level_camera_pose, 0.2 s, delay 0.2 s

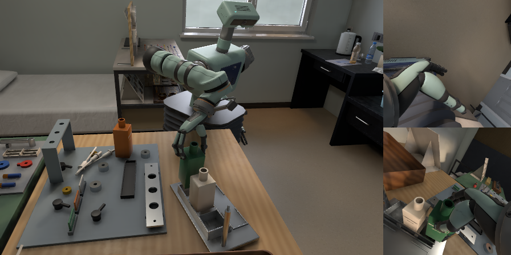R 22 422 633, 14 94 -32, -91 -1 -42, 47, tips 12 9 104, 18 68 105, 3 69 105. L 379 874 1512, 25 10 -96, -22 -96 -16, 81, tips 13 10 103, 18 -89 104, 3 -90 105. Base. Camera 1469, 2 47 88, 100 -4 0
R505605408514594468409499458047t500500500i500500500m500500500 L595718628525510404478404484081t500500500i500500500m500500500 B500500500

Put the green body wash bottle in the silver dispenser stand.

R506607408515594469410500457032t501520497i500488499m500493499 L595718628525510404478404485081
